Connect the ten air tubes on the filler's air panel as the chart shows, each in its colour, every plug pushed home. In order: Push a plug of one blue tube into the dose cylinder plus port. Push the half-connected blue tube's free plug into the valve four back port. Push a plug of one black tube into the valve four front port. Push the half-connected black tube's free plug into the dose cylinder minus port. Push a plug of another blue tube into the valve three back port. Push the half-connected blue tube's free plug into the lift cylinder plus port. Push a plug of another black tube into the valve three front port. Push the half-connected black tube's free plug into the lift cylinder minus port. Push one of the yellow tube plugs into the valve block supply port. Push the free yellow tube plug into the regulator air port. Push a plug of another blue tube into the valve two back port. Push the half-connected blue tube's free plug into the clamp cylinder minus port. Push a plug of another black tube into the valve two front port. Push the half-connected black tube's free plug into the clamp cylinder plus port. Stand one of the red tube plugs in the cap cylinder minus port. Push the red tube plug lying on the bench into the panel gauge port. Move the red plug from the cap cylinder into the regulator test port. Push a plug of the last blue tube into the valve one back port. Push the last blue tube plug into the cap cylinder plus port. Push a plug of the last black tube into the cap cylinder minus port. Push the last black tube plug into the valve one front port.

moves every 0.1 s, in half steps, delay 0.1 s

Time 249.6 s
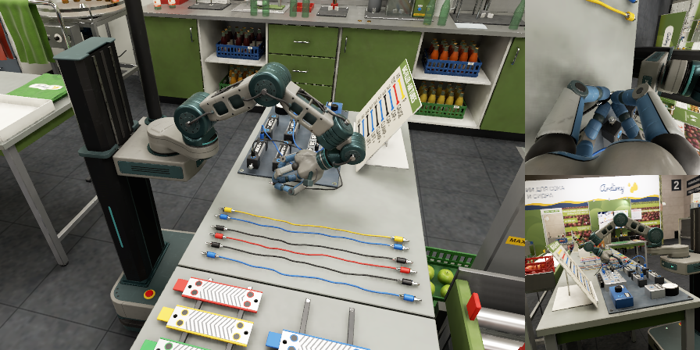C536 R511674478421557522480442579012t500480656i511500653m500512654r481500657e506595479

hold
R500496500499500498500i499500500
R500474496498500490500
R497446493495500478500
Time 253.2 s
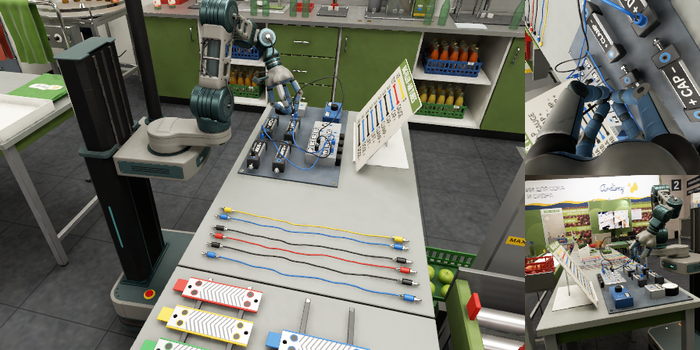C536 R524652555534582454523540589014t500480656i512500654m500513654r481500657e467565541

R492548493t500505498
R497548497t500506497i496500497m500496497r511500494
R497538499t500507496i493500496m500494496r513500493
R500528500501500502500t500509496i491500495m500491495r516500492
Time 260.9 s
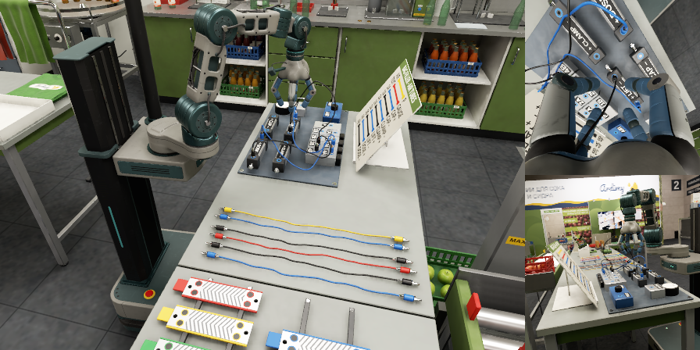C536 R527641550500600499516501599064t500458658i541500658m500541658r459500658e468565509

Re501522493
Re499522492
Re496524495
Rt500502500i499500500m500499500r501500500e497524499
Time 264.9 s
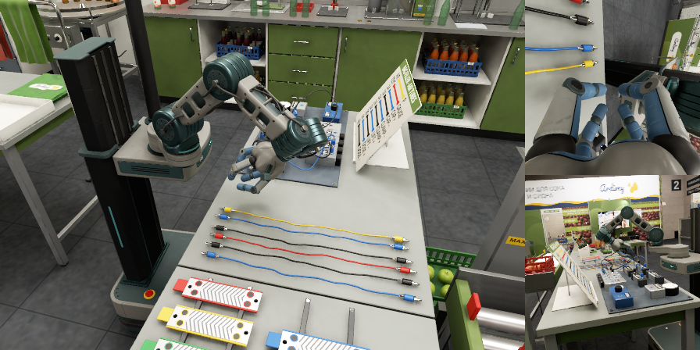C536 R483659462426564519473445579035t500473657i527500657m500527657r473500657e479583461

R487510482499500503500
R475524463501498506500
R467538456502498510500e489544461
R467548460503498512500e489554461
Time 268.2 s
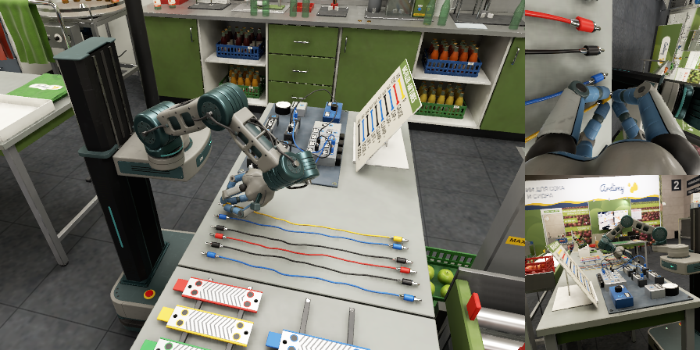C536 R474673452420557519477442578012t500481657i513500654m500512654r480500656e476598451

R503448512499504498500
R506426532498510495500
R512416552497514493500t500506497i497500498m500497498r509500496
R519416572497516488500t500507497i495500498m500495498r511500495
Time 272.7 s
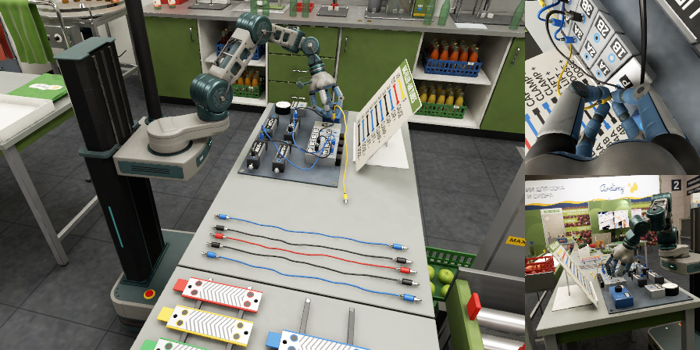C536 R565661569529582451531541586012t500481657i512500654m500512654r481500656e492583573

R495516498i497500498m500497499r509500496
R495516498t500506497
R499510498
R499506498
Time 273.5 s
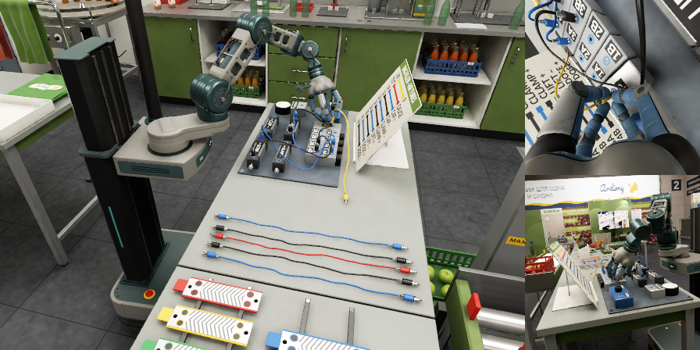C536 R564665568529582451531541586011t500481656i512500654m500511654r481500656e493583573

R500506500t500506497i496500498m500496498r510500495
Rt500508497i494500497m500494497r512500494
Rt500509496i492500496m500492496r514500493
Rt500511495i490500494m500490494r516500492
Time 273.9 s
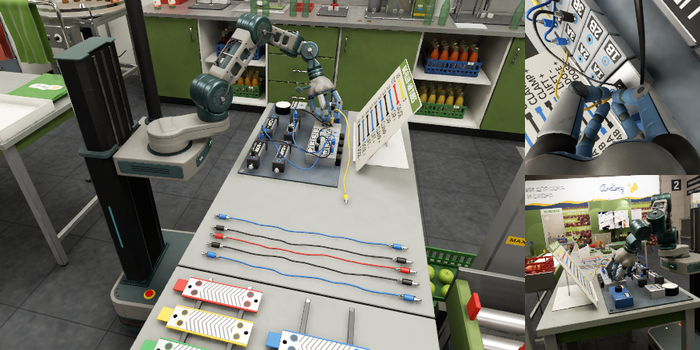C536 R564666568529582451531541586010t500482656i511500654m500510654r481500656e493584573

Rt500512494i489500493m500489493r518500490
R502504499t500516491i483500489m500484489r524500486
R502506499t500520489i478500484m500478484r530500481
R500508500t500520489i477500484m500477484r531500481
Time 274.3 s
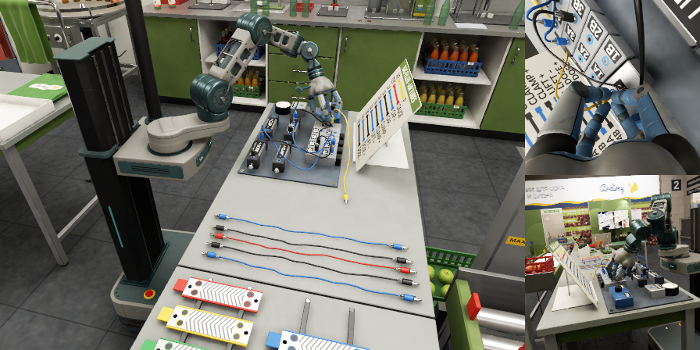C536 R564666568529582451531541586007t500483655i509500653m500509653r483500655e493584573

R500510500t500520489r530500480
R502508499503500501500m500478484
R501504497512500508500
R503500497522500514500r527500481
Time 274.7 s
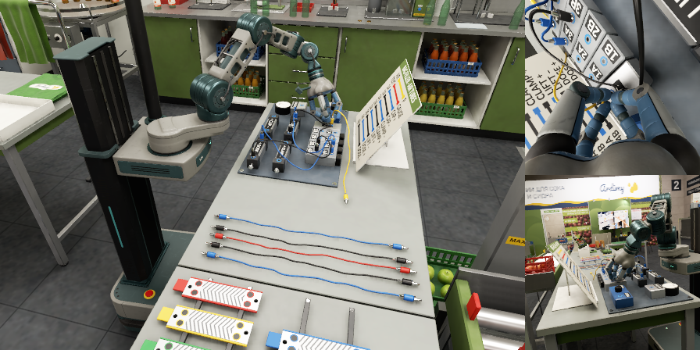C536 R564666568528584453531538587005t500484655i509500653m500508652r485500655e493583571

R502498495527500516500t500513493i485500491m500486491r520500488
R502496495530500517500t500502499i500500499m500501500r506500497
R502494495530500517500t500495502i511500504m500512504r495500502
R504494494527500516500t500494503i512500505m500513505r493500503
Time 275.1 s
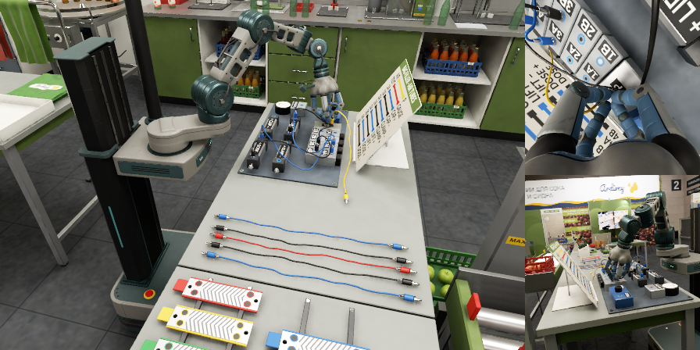C536 R564666568517594470527524593010t500482656i512500654m500511654r484500655e494579560

R504496494517500510500t500494502i510500504r492500503
Rt500495502m500506502r493500503
Rt500496501r494500502
Rt500499500i495500500m500495500r498500500
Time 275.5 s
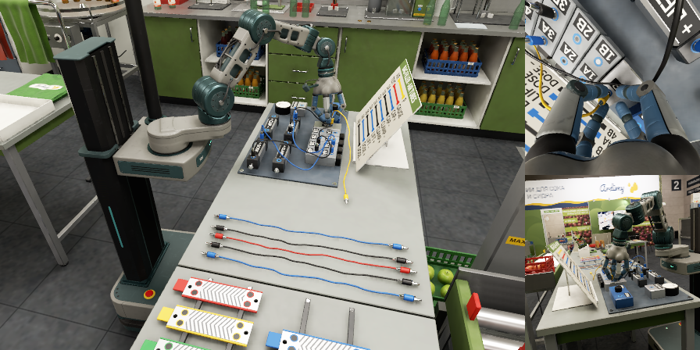C536 R564665568513597477526519595027t500476658i522500658m500522657r476500658e495578556

R500498500t500509496i487500494m500487494r514500494
Rt500506499i495500500m500496500r507500499
Rt500502500m500499501
Rt500506497i493500497m500493497r510500495
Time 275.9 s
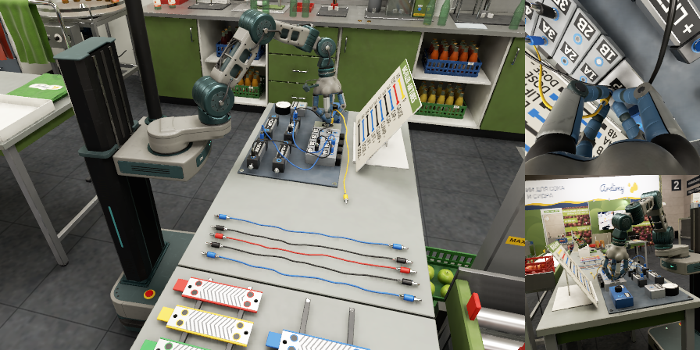C536 R564665568513597478526518595017t500479658i515500656m500515656r479500658e495577556

Rt500517491i478500487m500477487r525500486
Rt500524486i469500478m500468478r534500477
R499504498i474500481m500474481
R499510498
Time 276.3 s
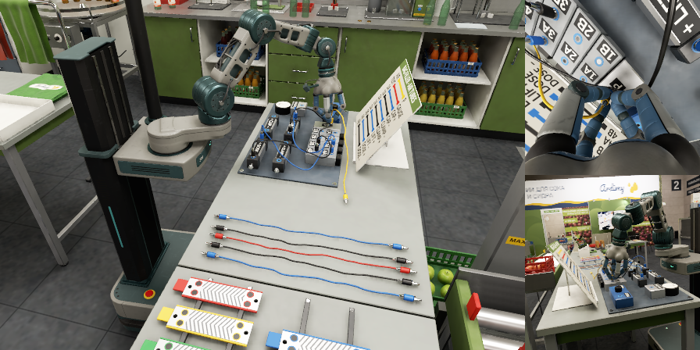C536 R564665568513597478526518595008t500482656i509500653m500509654r482500656e495577556

R499512498t500521488m500475482
R499516498
R499518498
R499520498
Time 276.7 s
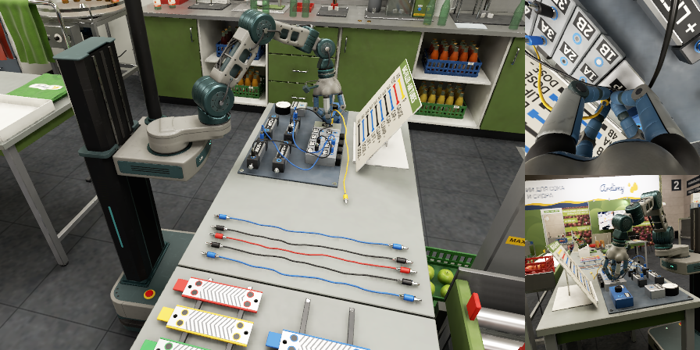C536 R564666568514596478526518595008t500482656i509500653m500509654r482500656e496578556

R499522498
R499520498
hold
hold
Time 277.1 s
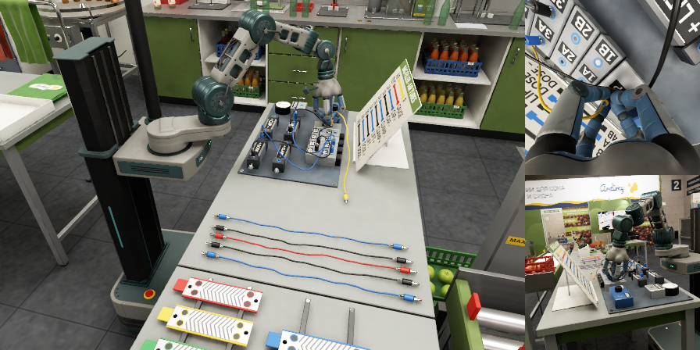C536 R564667567514596478526518595008t500482656i509500653m500509654r482500656e496578556

R497510499t500517491i481500487m500481487r526500484
R497506499t500515493i484500490m500484490r523500487
R500504500t500510495i490500494m500490494r517500491
Rt500502499i504500500m500504500r504500497
Rt500496501i513500503m500513503r496500501
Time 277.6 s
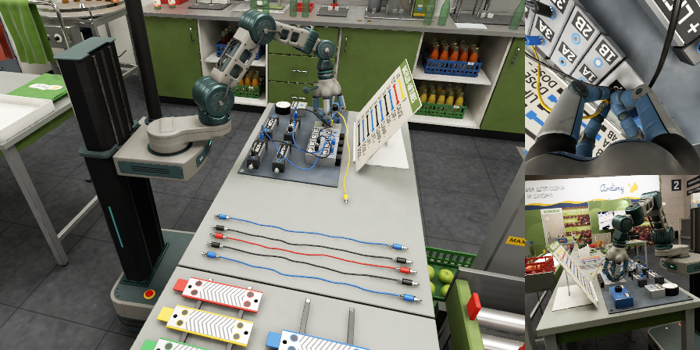C536 R564667568513597478526518595010t500481656i509500654m500509654r482500656e496578556

R499506498t500495501i514500503m500514503r495500501
Rt500496501i511500503r495500501
R501498497t500493501i510500502m500510502r492500501
R499478498503500501500t500496500i510500502m500510502r495500500
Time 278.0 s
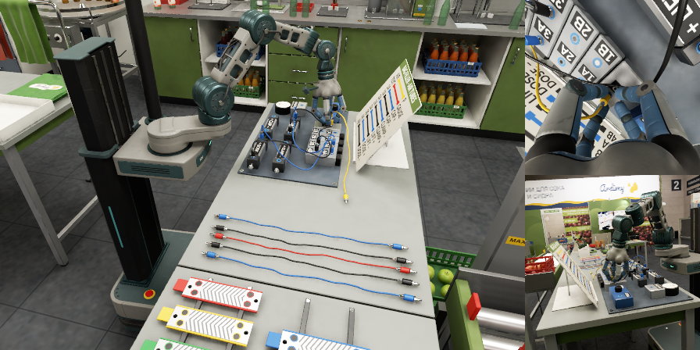C536 R564667568513597478526518595026t500476657i520500656m500521656r476500657e496578556

R498452496505504502500i510500502m500505501r497500500
R498422490509518505500i504500501m500501500
R495406485514536507500i499500500r501500500
R491412475519552507500i498500500
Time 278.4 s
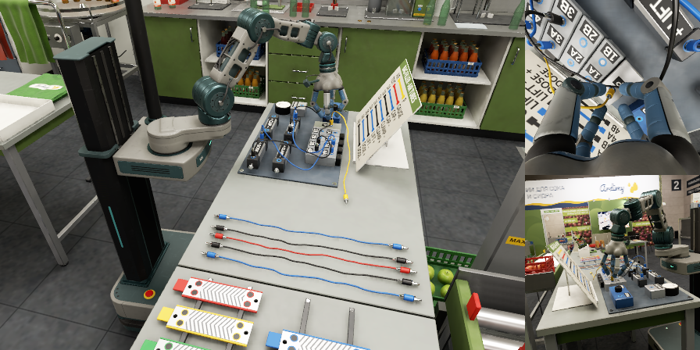C536 R564652566508598483538513592036t500472657i529500658m500528657r472500657e494575553

R488424464520560506500
R487442451520564504500
R485456443521566502500
R483466433522566499500
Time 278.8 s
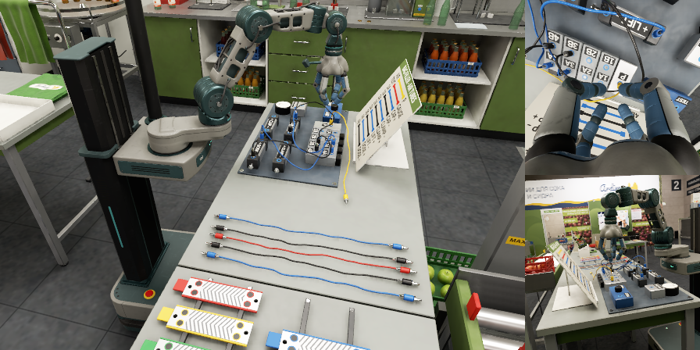C536 R561640559501600494570504571036t500472657i527500658m500527657r473500657e491570541

R481472428523564496500
R480478426522564495500
R479486424521564493500
R479490419520564491500
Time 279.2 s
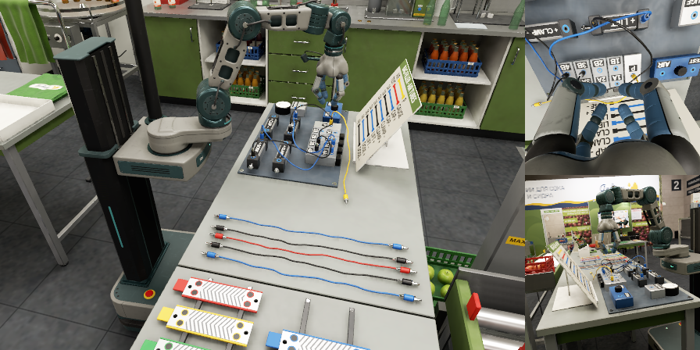C536 R558635544505600507595493530036t500472657i527500658m500527657r473500657e482565527

R480492417518564487500
R482496416518564486500
R481498419515564485500
R483500418512564482500
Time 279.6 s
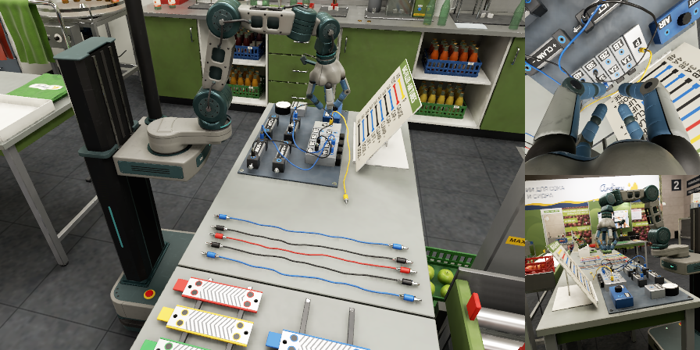C536 R554633524523596515595481475036t500472657i527500658m500527657r473500657e469562521

R484502420509564481500
R484504421504564480500
R485506423502562479500
R487508427499562478500
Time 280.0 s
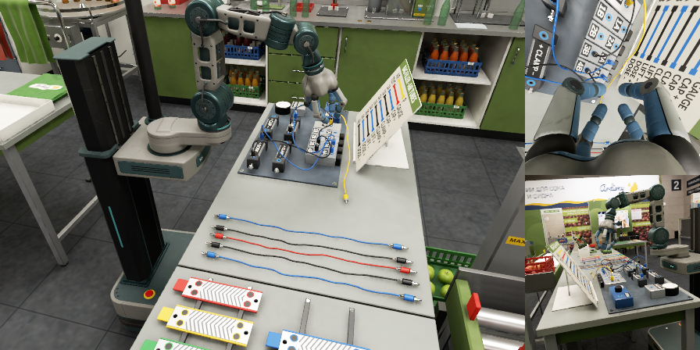C536 R552634509540592506574472438036t500472657i527500658m500527657r473500657e456561522

R488510429496562477500
R490512434495564478500
R493514440491564480500
R495518445489564481500
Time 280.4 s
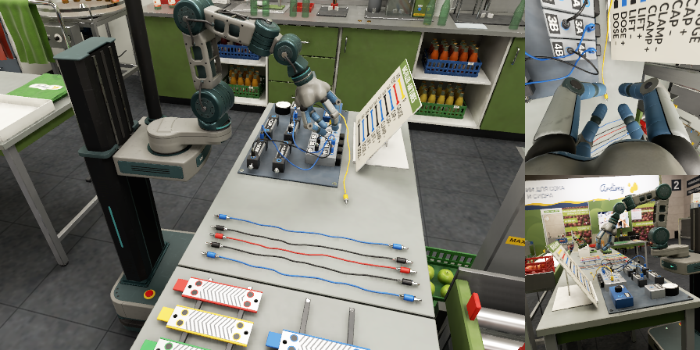C536 R550636493552584483532462413036t500472657i527500658m500527657r473500657e451561528

R497522449486564482500
R499524454484564483500t500501500
R502528462482564484500
R505532472479564487500
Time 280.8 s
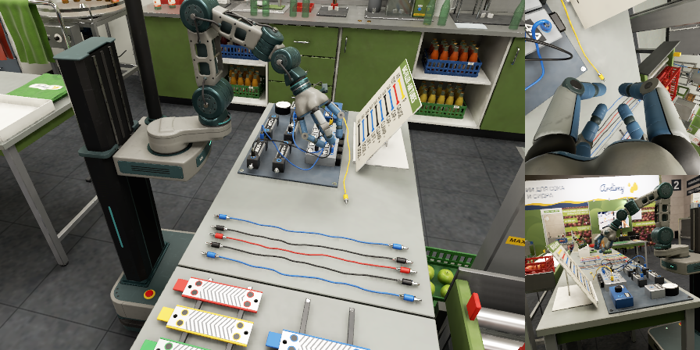C536 R549641481547574452484453413036t500473657i527500658m500527657r473500657e461561533

R506536480478562490500
R509540487477562493500
R512544492478560495500
R511546500483552497500
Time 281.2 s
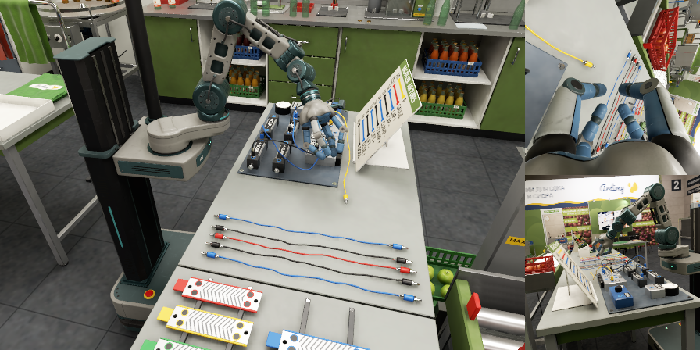C536 R550648475523563425445445437035t500473657i527500658m500527657r473500657e487569540

R508546503490546498500
R504542505496536500500
R504536505498526501500
R502520504498514501500
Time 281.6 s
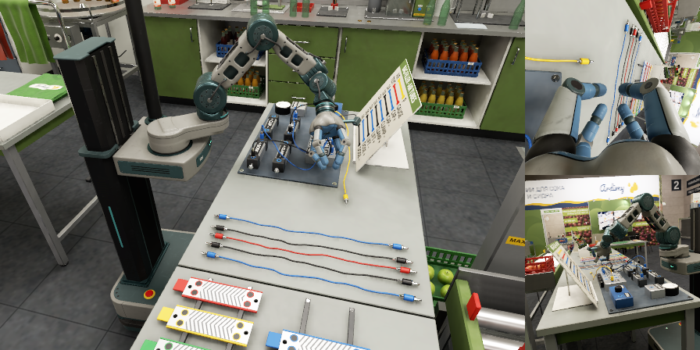C536 R551657475499558418428443460035t500473657i527500658m500527657r473500657e504582543

hold
hold
R500500500
R504502498
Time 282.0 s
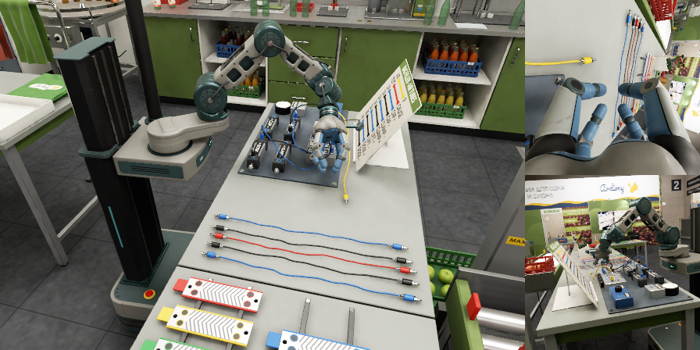C536 R551659476496557418427442464035t500473657i527500658m500527657r473500657e505583543

R517508490503500501500
R532514479504502500500
R543524470506504499500
R547532468508504499500
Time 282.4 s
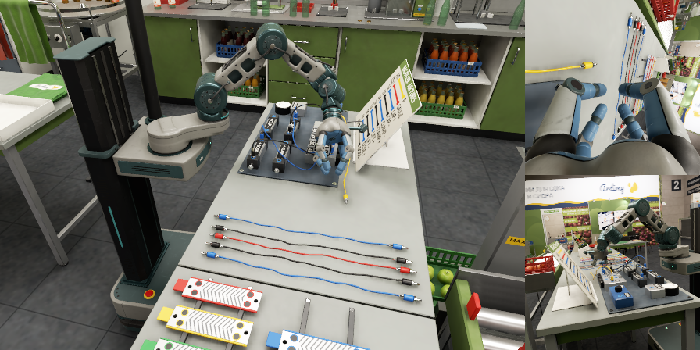C536 R556661473495559419427443463035t500473657i527500658m500527657r473500657e510588539

R543540470509504500500
R533546472509504500500
R520548480506502499500
R508544488
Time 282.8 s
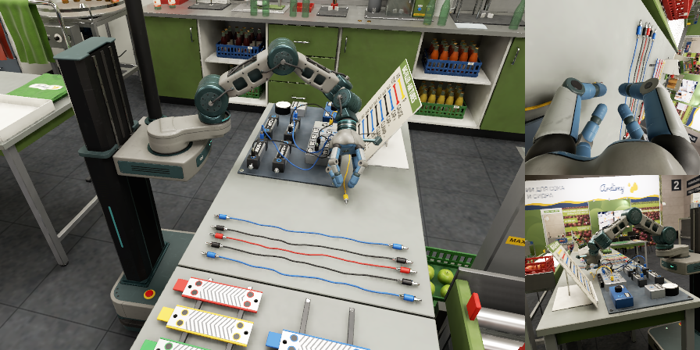C536 R564670467491564424425445462035t500473657i527500658m500527657r473500657e517598533

R505534496
R502526499t500504500i495500500m500495500r504500500
R500518500
R500514500t500504500i495500500m500495500r505500500
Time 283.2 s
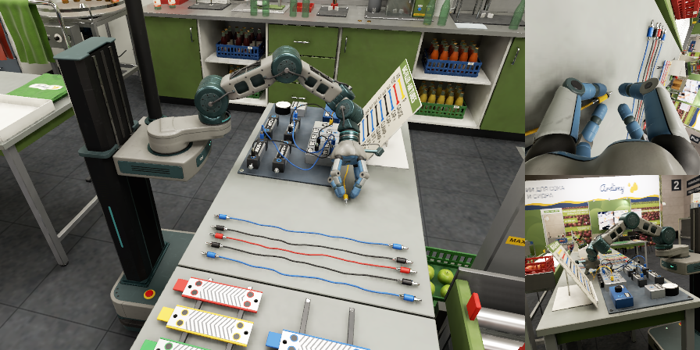C536 R564677466492564424425445462031t500475657i525500658m500525657r475500657e519601532

R500514500t500504501i494500500m500495500r504500501
R500516500t500498501m500495500r498500501
Rt500501499i494500497m500494497r503500498
Rt500505497i489500494m500489494r510500495
